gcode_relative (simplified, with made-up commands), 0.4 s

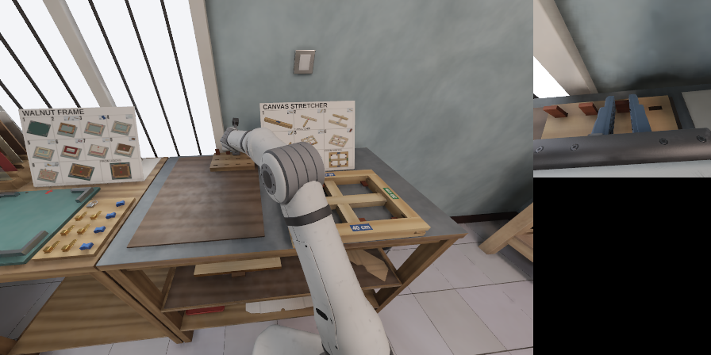R 744 442 63, 79 22 -57, 27 -96 0, 19. Base. Camera 9 166 461, 79 15 -60, 18 -98 0

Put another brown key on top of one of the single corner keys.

G91 G1 X0.4 Y0.2 Z29.7 A0.0 B0.0 C0.0 S17.7
